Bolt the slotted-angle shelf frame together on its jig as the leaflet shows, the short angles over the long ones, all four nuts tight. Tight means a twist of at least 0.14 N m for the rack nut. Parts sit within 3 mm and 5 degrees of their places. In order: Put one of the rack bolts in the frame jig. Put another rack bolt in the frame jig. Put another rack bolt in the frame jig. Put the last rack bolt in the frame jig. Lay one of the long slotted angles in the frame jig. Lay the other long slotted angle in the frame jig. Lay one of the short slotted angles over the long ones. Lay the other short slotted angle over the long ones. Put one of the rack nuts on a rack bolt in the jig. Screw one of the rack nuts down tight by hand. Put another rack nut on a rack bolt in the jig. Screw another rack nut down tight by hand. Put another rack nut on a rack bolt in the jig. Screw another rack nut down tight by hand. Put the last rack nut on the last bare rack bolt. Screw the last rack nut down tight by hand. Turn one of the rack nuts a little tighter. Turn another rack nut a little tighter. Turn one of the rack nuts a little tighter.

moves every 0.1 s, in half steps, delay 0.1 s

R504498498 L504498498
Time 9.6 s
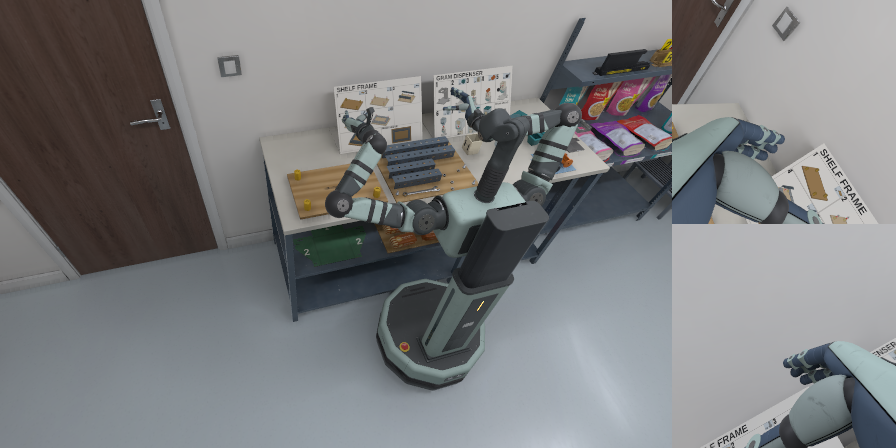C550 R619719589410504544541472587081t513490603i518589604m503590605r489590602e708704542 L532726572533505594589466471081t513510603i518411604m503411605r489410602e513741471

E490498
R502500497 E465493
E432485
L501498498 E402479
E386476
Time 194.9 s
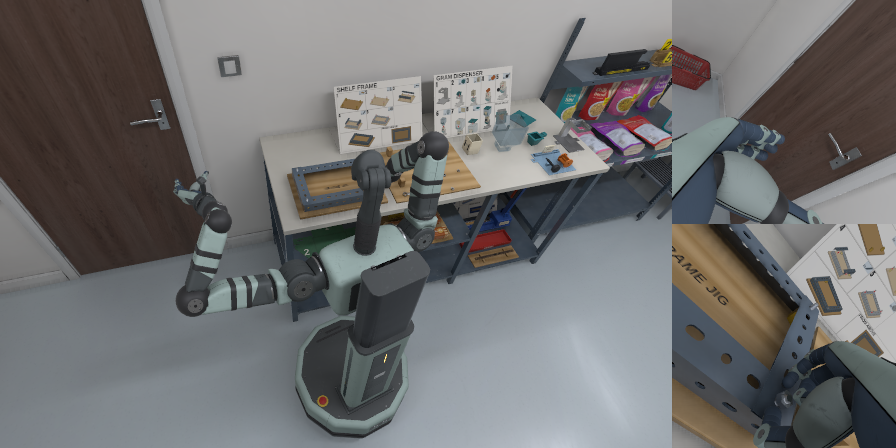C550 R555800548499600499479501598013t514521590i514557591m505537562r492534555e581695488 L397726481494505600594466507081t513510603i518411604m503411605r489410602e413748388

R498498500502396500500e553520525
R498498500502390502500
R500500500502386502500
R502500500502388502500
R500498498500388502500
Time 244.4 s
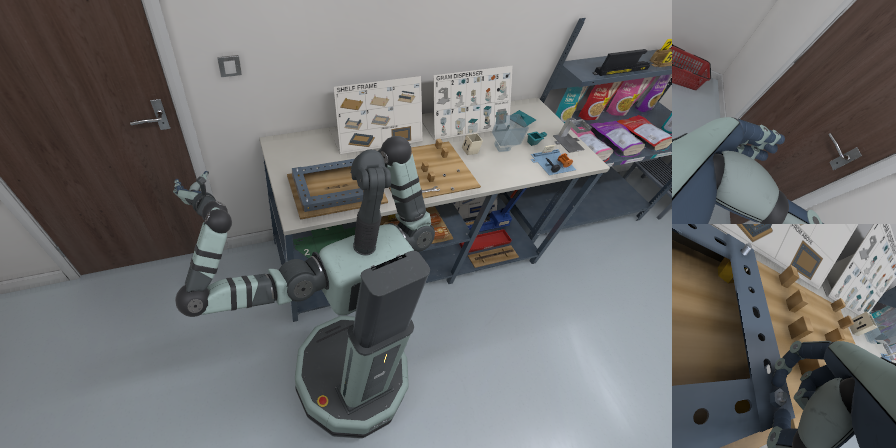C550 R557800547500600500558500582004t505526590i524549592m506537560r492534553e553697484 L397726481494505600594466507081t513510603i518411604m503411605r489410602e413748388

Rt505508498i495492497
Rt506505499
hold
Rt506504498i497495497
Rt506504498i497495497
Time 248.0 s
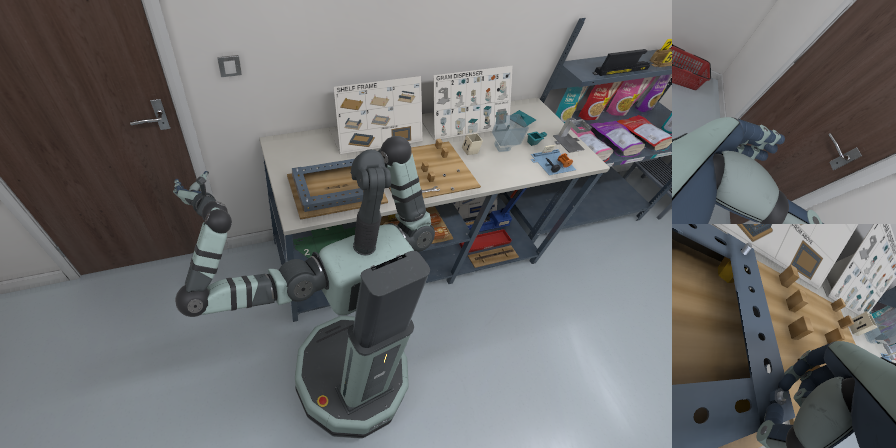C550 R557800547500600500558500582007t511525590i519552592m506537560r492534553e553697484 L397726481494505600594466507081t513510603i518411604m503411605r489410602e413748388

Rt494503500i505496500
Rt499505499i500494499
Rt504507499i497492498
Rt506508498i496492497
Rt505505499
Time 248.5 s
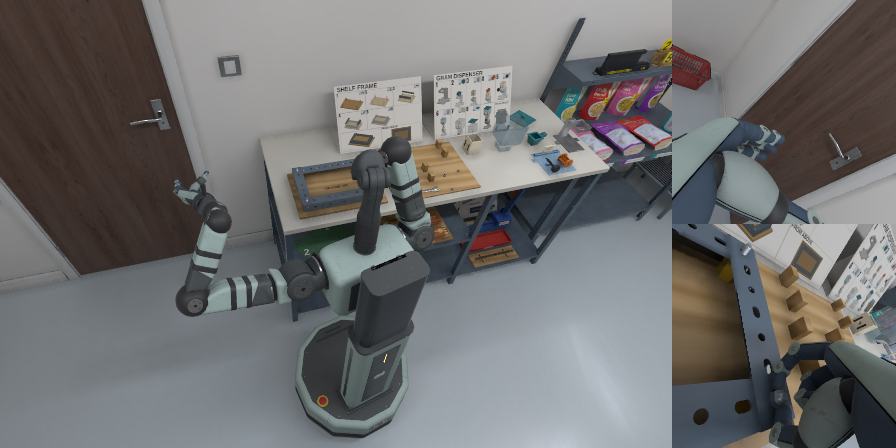C550 R557800548500600500558500582000t507530590i523546591m506537560r492534553e553697484 L397726481494505600594466507081t513510603i518411604m503411605r489410602e413748388

Rt505504499i496495498
Rt506504498i496495497
Rt506504498i495495497
Rt507504497i496495496
hold
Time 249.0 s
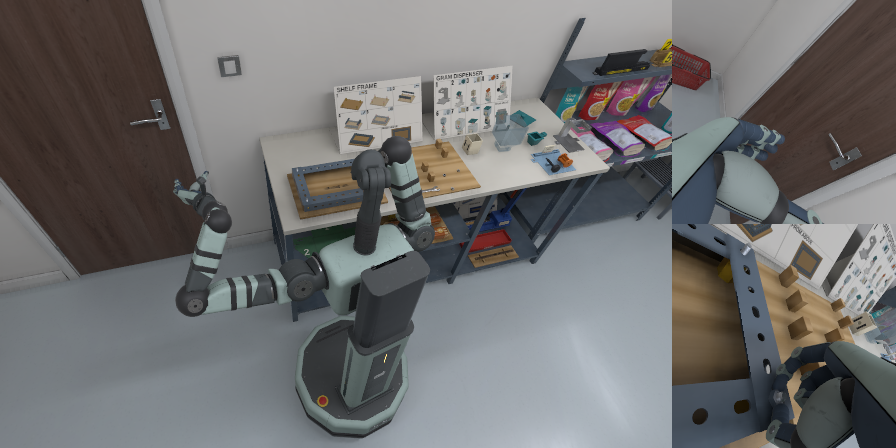C550 R557800548500600500558500582001t509528591i519547592m506537560r492534553e553697484 L397726481494505600594466507081t513510603i518411604m503411605r489410602e413748388

Rt506506497i498495497
Rt505506497
hold
Rt502499500i499502500
Rt502497500i499505500
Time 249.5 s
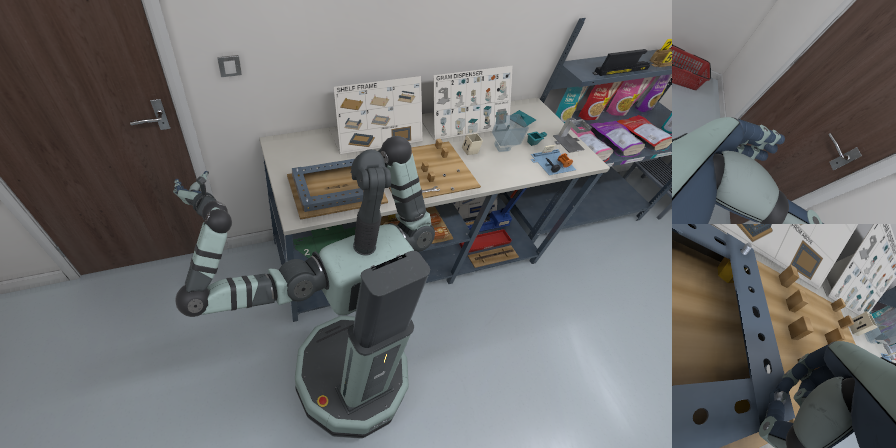C550 R557800547500600500557500582003t514527590i516548592m506537560r492534553e553697484 L397726481494505600594466507081t513510603i518411604m503411605r489410602e413748388

Rt501497500
Rt497498500i502503500
Rt493500500i507500500
Rt490502500i509497500
Rt492503500i507496500
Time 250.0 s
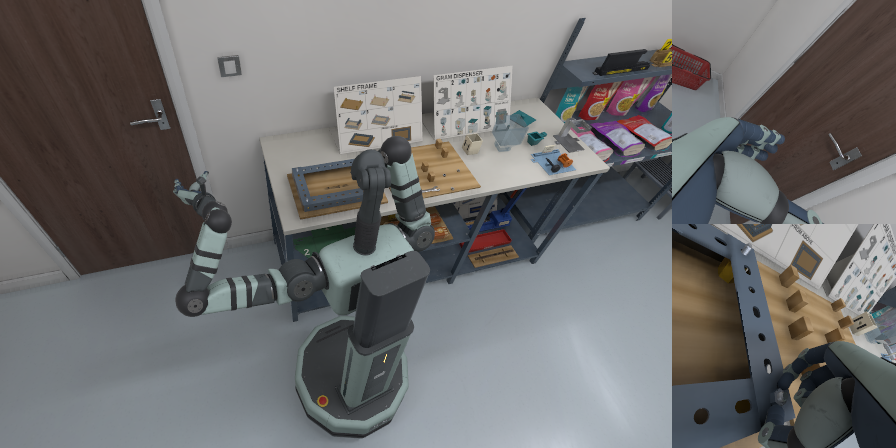C550 R557800547500600500557500582008t511524590i519552592m506537560r492534553e553697484 L397726481494505600594466507081t513510603i518411604m503411605r489410602e413748388

Rt497504499i502495499
Rt502506499i497493498
Rt505508498i495492497
Rt506506499
R502500498
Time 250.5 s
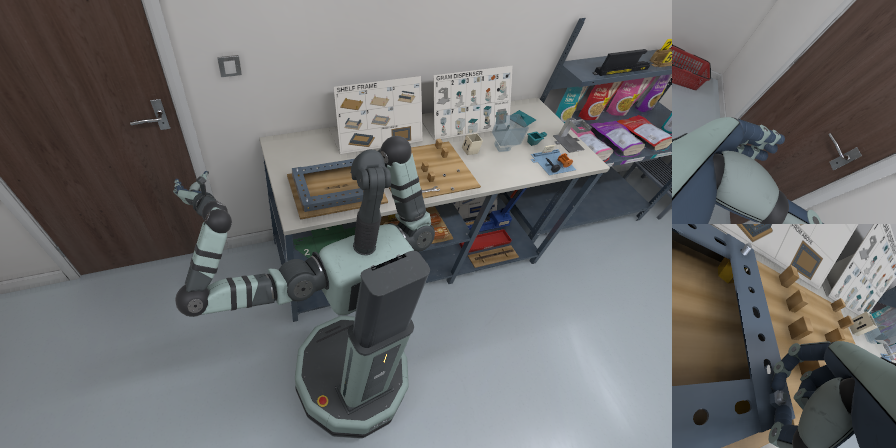C550 R557800548500600500558500582000t506529590i522546592m506537560r492534553e553697484 L397726481494505600594466507081t513510603i518411604m503411605r489410602e413748388

Rt506504498
Rt506504498i496495497
Rt507504498
Ri496495497
Rt507505498
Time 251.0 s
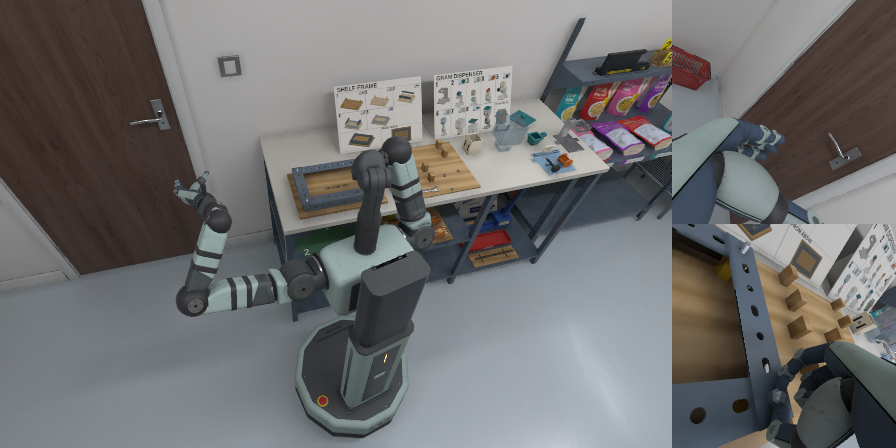C550 R557800547500600500558500582001t510528590i518547592m506537560r492534553e553697484 L397726481494505600594466507081t513510603i518411604m503411605r489410602e413748388

Ri498495497
Rt506506497
Rt504499500i499501500
Rt503498499i499504500
Rt503497499i500505500
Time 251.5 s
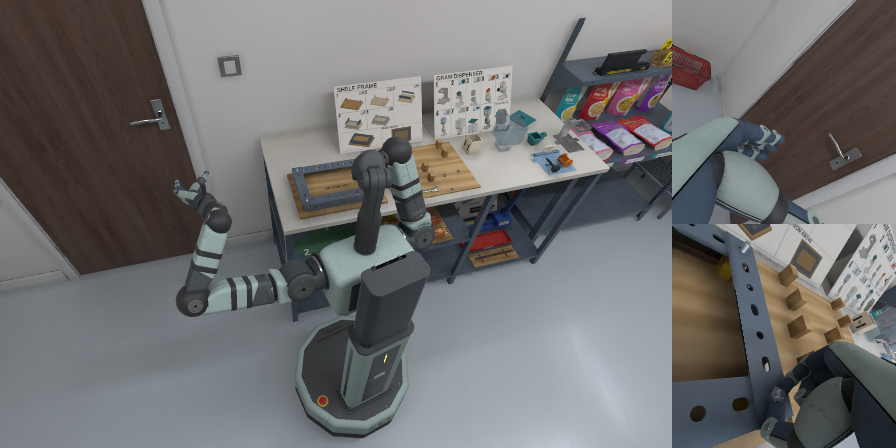C550 R557800547500600500558500582004t514526591i515549592m506537560r492534553e553697484 L397726481494505600594466507081t513510603i518411604m503411605r489410602e413748388

Rt499498500i501504500
Rt495499500i505501500
Rt491501500i508498500
Rt491502500i508497500
Rt495503500i504496500
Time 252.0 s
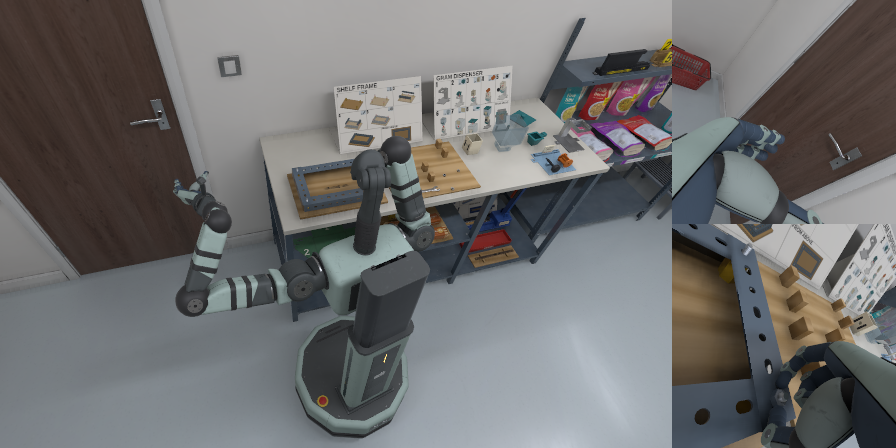C550 R557800548500600500557500582007t509525590i521551592m506537560r492534553e553697484 L397726481494505600594466507081t513510603i518411604m503411605r489410602e413748388

Rt500505499i499494499
Rt504508499i496492498
Rt506508498i496492497
Rt505505499i497495498
Rt505504498
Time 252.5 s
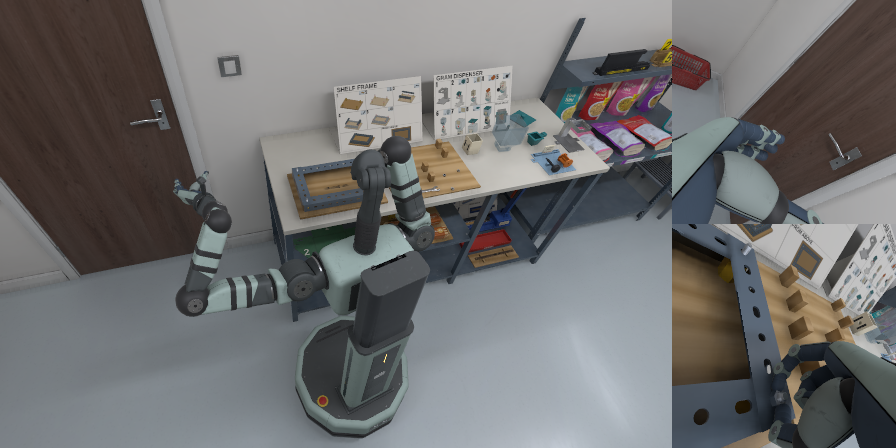C550 R557800548500600500558500582000t507530590i522546592m506537560r492534553e553697484 L397726481494505600594466507081t513510603i518411604m503411605r489410602e413748388

Rt506504498i496495497
Ri496495497
Rt506504498
Rt507505498i497495497
Rt506505497
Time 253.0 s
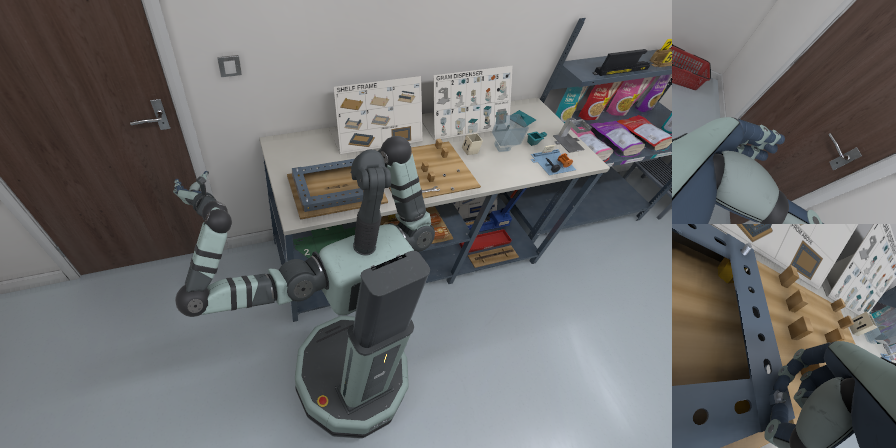C550 R557800548500600500558500582002t511528591i518547592m506537560r492534553e553697484 L397726481494505600594466507081t513510603i518411604m503411605r489410602e413748388

Rt506506497i498495497
hold
Rt502499499i498502499
Rt502497499i499505499
R504500499500500500500t500497500i500505500
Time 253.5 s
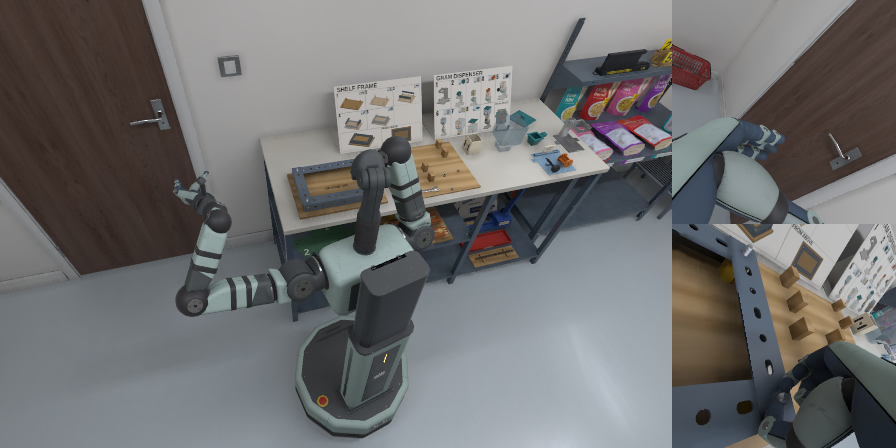C550 R557800548500600500557500582003t515527590i515548592m506537560r492534553e553697484 L397726481494505600594466507081t513510603i518411604m503411605r489410602e413748388

Rt496498500i503504500
Rt492500500i507501500
Rt490502500i508499501
Rt493503500i506497500
R502500498t498504500i501495500
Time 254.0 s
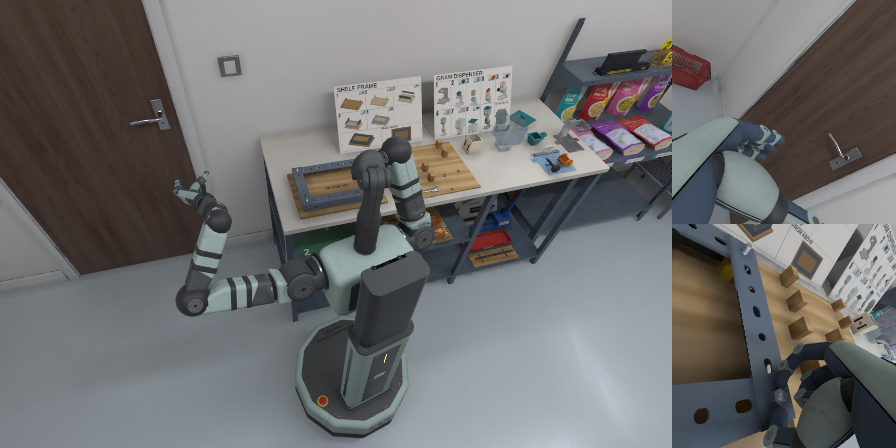C550 R557800548500600500557500582006t507526590i523550591m506537560r492534553e553697484 L397726481494505600594466507081t513510603i518411604m503411605r489410602e413748388

Rt503507499i497493499
Rt505508498i495492498
Rt506505499
hold
Rt506504498i497495497
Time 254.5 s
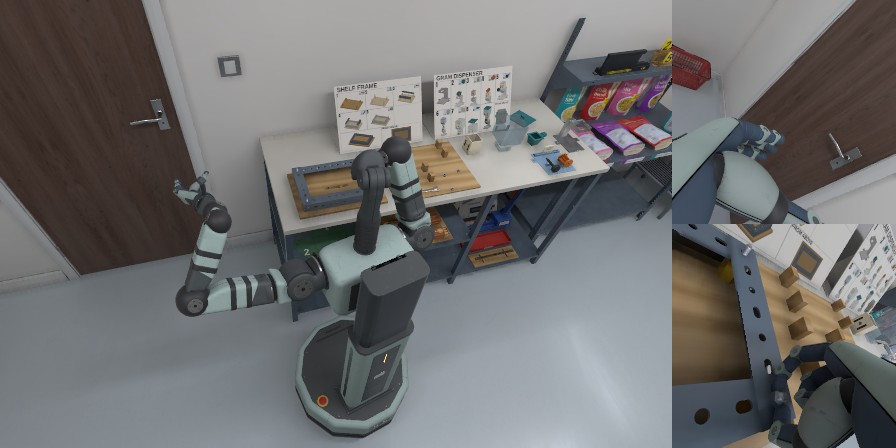C550 R557800548500600500557500582000t508529591i521546592m506537560r492534553e553697484 L397726481494505600594466507081t513510603i518411604m503411605r489410602e413748388

hold
Rt506504497i497495497
Ri497495497
Rt506505497i497495497
Rt505506497
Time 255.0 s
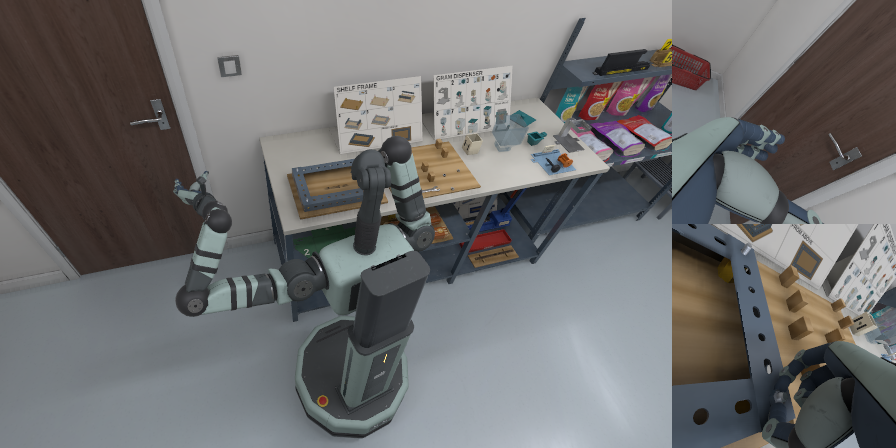C550 R557800548500600500557500582002t512527591i518547592m506537560r492534553e553697484 L397726481494505600594466507081t513510603i518411604m503411605r489410602e413748388

hold
Rt502499500i499501500
Rt502498499i499504500
Rt502497500i499505500
Rt498498499i501504500
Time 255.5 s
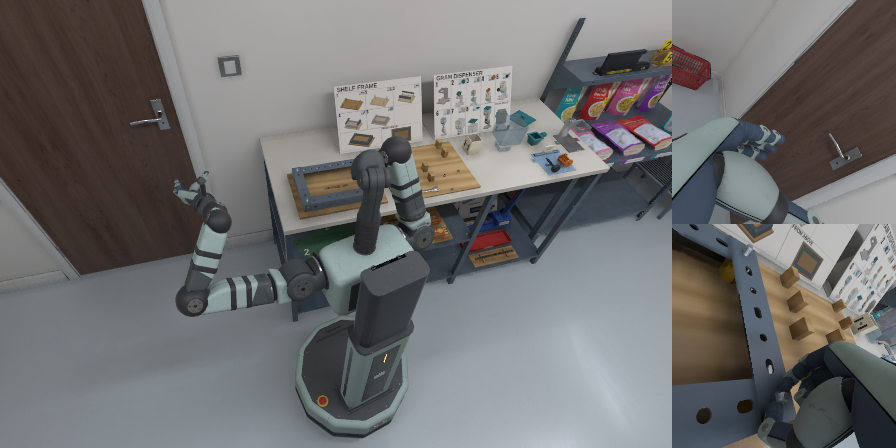C550 R556800547499600500557500582005t515525590i516549591m506537560r492534553e553697484 L397726481494505600594466507081t513510603i518411604m503411605r489410602e413748388

Rt494500500i505502500
Rt491502500i508500501
Rt491502500i507499501
Rt496504500i504496500
Rt501506499i499494499
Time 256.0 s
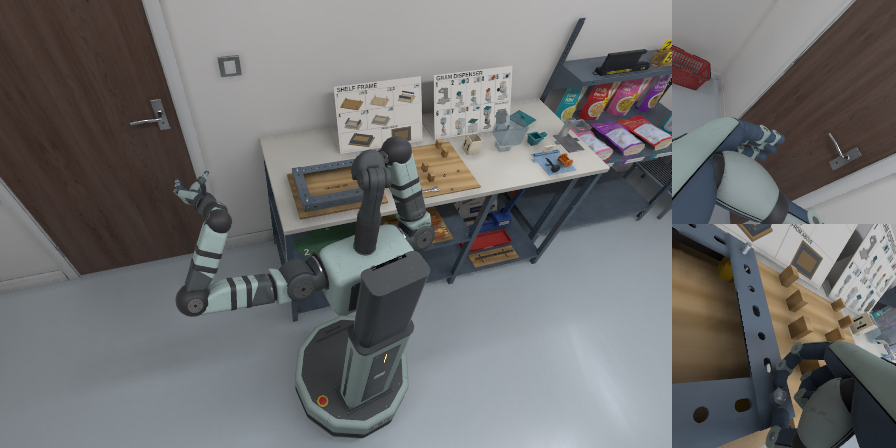C550 R557800547500600500557500582005t506526590i523549591m506537560r492534553e553697484 L397726481494505600594466507081t513510603i518411604m503411605r489410602e413748388

Rt505508499i496492498
Rt506506499
Ri496494498
Rt505504498i496495497
Rt505504498
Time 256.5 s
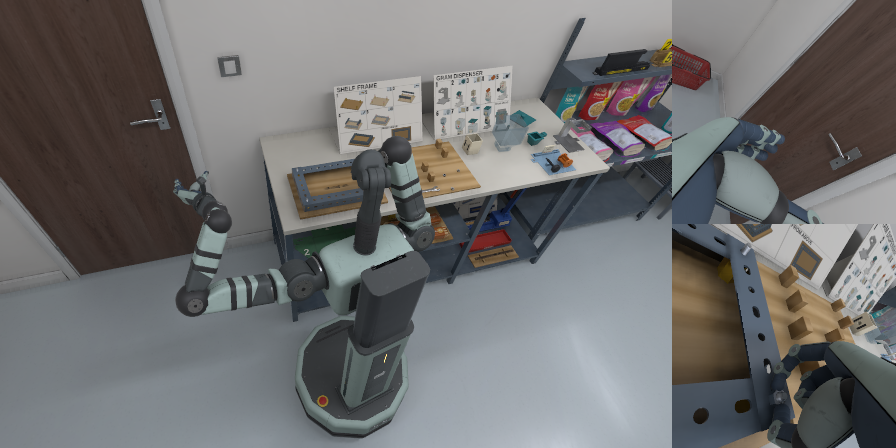C550 R557800547500600500557500582000t508529591i522546592m506537560r492534553e553697484 L397726481494505600594466507081t513510603i518411604m503411605r489410602e413748388

Rt506504497
Rt506504498i497495497
Rt506505497
Rt506505497i497495497
Rt505506497
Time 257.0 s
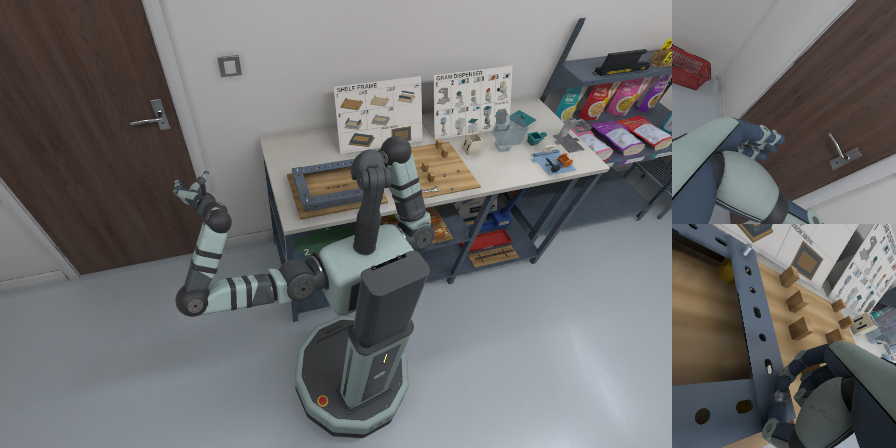C550 R557800548500600500557500582002t512528590i518547592m506537560r492534553e553697484 L397726481494505600594466507081t513510603i518411604m503411605r489410602e413748388

Rt503499500i498501500
Rt502498500i499503500
Rt502497500i499505500
Rt499498500i500504500
R506500499t495499500i503503500
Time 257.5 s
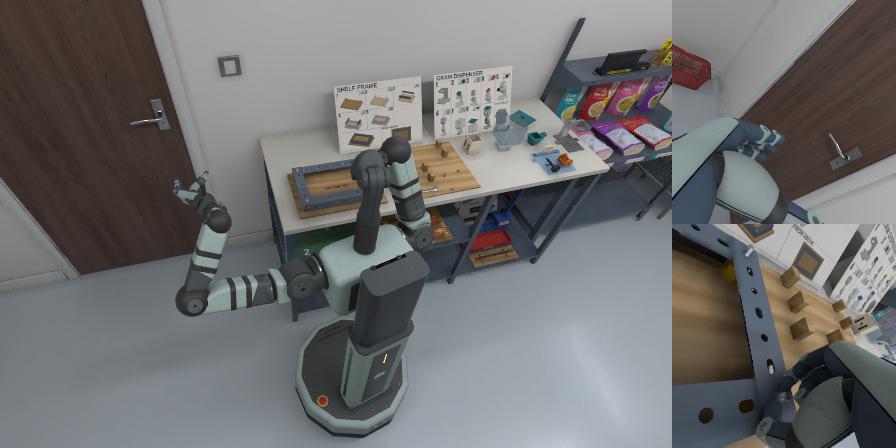C550 R556800547499600500557500582006t516525590i516549591m506537560r492534553e553697484 L397726481494505600594466507081t513510603i518411604m503411605r489410602e413748388

Rt491501500i507501501
Rt490502500i508499501
Rt493503500i505497501
Rt499505499i501495499
Rt504507498i497493498
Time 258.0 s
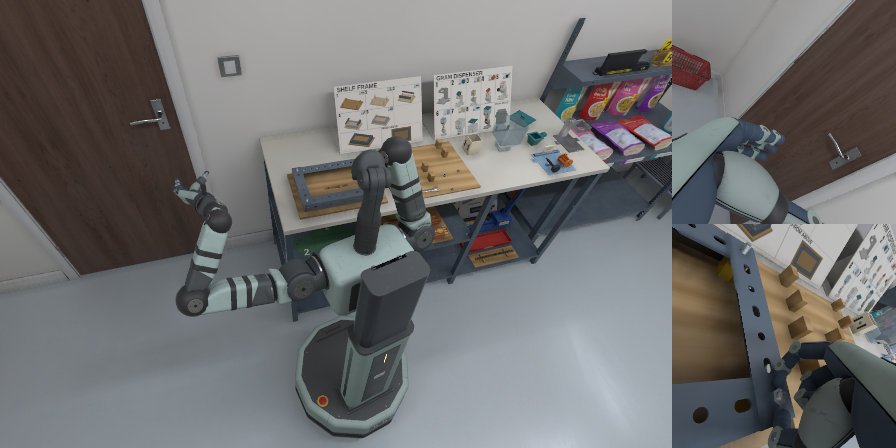C550 R557800547500600500557500582002t505527590i524548591m506537560r492534553e553697484 L397726481494505600594466507081t513510603i518411604m503411605r489410602e413748388

Rt506508498i495492497
Rt506505499i496494498
Rt506504499
Rt506504498
Rt506504498i496495497
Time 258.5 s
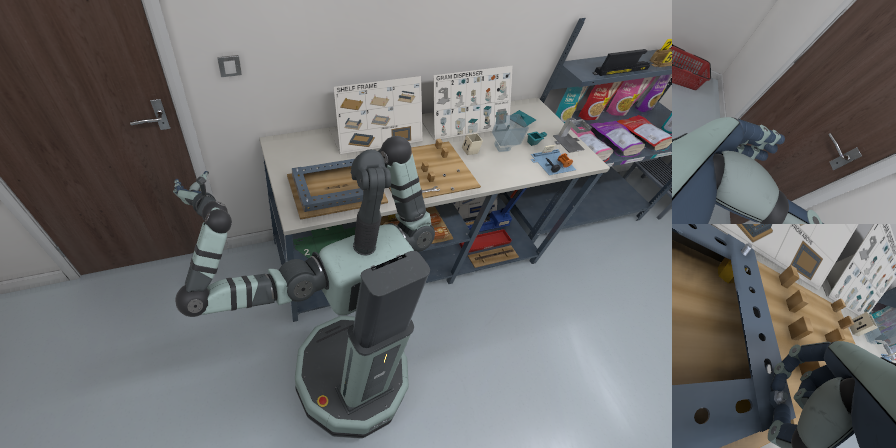C550 R557800547500600500557500582000t508529590i522546592m506537560r492534553e553697484 L397726481494505600594466507081t513510603i518411604m503411605r489410602e413748388

Rt507504498
Rt507505497i496495497
Ri497495497
Rt505506497
Rt505506497
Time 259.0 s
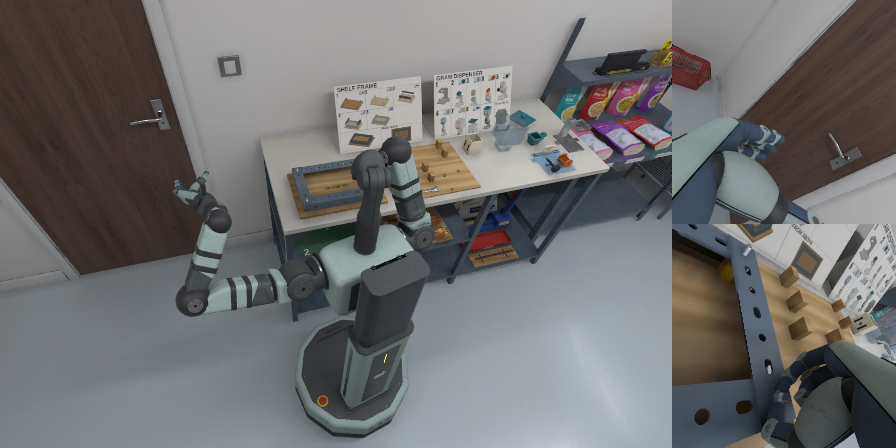C550 R557800548500600500557500582003t512527591i517547592m506537560r492534553e553697484 L397726481494505600594466507081t513510603i518411604m503411605r489410602e413748388

Rt503499500i499502500
Rt503498499i499505499
Rt501497500i499505500
Rt498498499i502504500
Rt493500500i506502501
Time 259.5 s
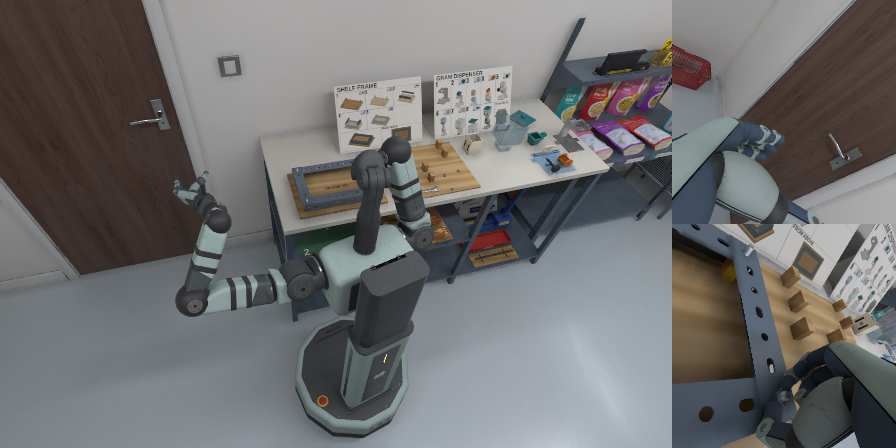C550 R556800547499600500557500582006t515525590i516550591m506537560r492534553e553697484 L397726481494505600594466507081t513510603i518411604m503411605r489410602e413748388

Rt490502500i508499501
Rt492503500
Rt497504500i502496500
Rt502506499i498494499
Rt505508498i496492498
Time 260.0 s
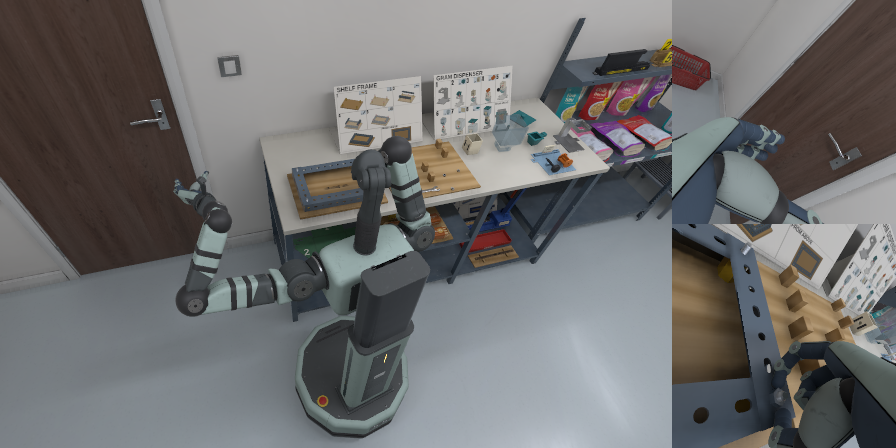C550 R557800547500600500557500582002t505527590i523548591m506537560r492534553e553697484 L397726481494505600594466507081t513510603i518411604m503411605r489410602e413748388

Rt506506499
hold
Ri496495497
Rt506504498
Rt506504497
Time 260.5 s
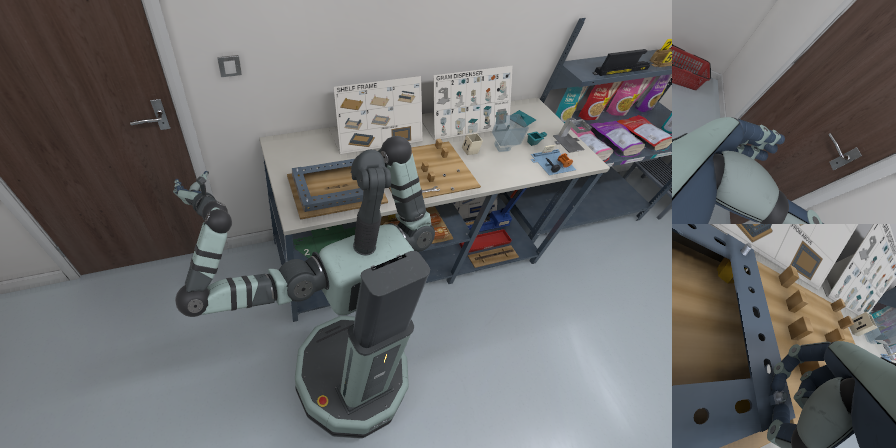C550 R557800548500600500557500582000t508529591i521547592m506537560r492534553e553697484 L397726481494505600594466507081t513510603i518411604m503411605r489410602e413748388

Rt506504497i496495497
Rt506505497
Rt506506497
Ri499495497
Rt503499500i499501500
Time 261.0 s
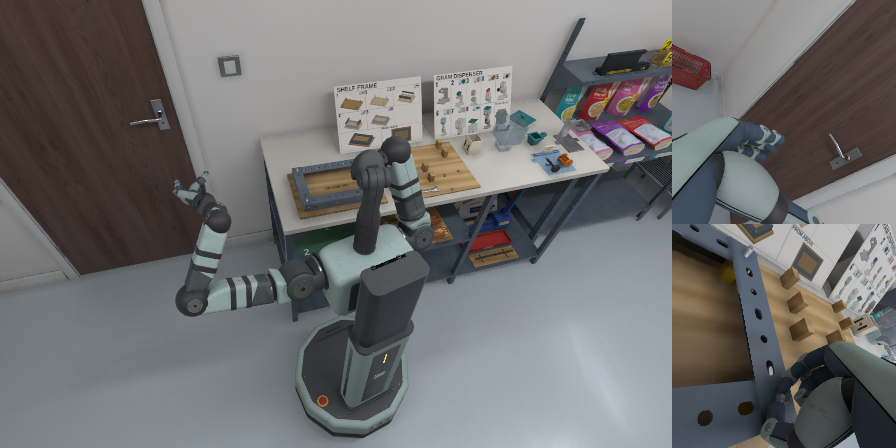C550 R556800548500600500557500582002t513527590i516547592m506537560r492534553e553697484 L397726481494505600594466507081t513510603i518411604m503411605r489410602e413748388

Rt502498499i498504499
Rt502497500i499505500
Rt499498499i500505500
Rt495499500i504503500
Rt491501500i507500501
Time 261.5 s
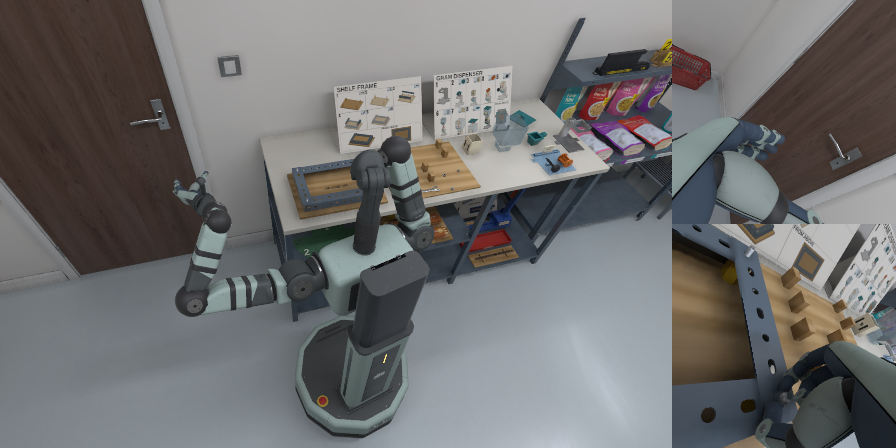C550 R556800547499600500557500582007t515524590i516550591m506537560r492534553e553697484 L397726481494505600594466507081t513510603i518411604m503411605r489410602e413748388

R508500501t490502500i507499501
Rt494503500i504497500
Rt500505499i500495499
Rt505508499i497493499
Rt506508498i496493498
